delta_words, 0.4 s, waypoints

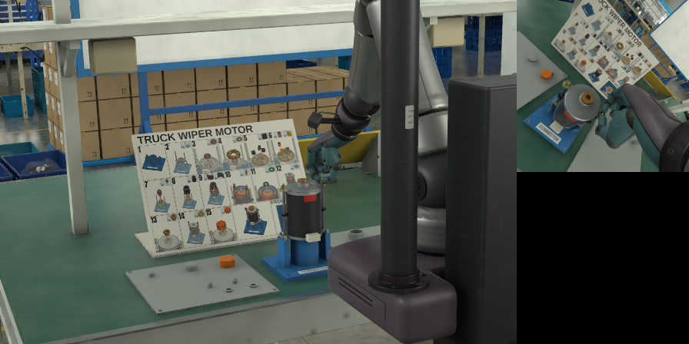R 126 486 1819, -1 100 2, -55 -2 84, 0, tips 18 36 105, 18 58 108, 6 43 72, -10 40 64, -21 39 58. Base. Camera 662, -1 24 97, 100 3 0

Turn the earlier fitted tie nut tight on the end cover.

R right 1 near 1 cw 9t504526481i507473477m500500495r500500495l501500497 B500500500
